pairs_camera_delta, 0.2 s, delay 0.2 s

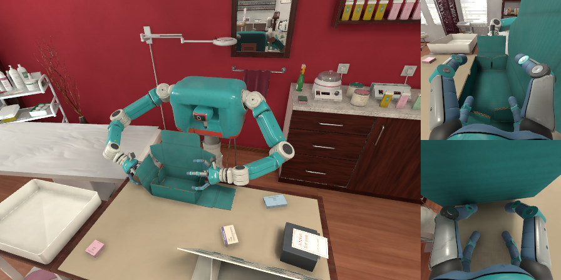R -337 190 1118, 78 62 4, -62 78 -6, 65, tips 0 -39 123, 40 0 123, 0 39 123, -40 0 123. L -71 158 1000, -94 3 34, 4 -98 21, 105, tips 0 60 123, 59 0 124, 0 -59 123, -60 0 123. Base. Camera 817, -4 -83 -56

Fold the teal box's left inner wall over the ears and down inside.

R: position x=+42 y=-29 z=-34 rotation rx=-5.4 ry=+4.2 rz=-14.2 grip=+1 thumb thumb_x=+0 thumb_y=+0 thumb_z=+0 index index_x=+0 index_y=+0 index_z=+0 middle middle_x=+0 middle_y=+0 middle_z=+0 ring ring_x=+0 ring_y=+0 ring_z=+0 | L: position x=+1 y=+10 z=+7 rotation rx=+1.0 ry=+0.1 rz=-0.3 grip=+14 thumb thumb_x=+0 thumb_y=+0 thumb_z=+0 index index_x=+0 index_y=+0 index_z=+0 middle middle_x=+0 middle_y=-14 middle_z=-3 ring ring_x=-7 ring_y=+0 ring_z=-1 | base forward=+0 left=+0 turn_left=+0.0
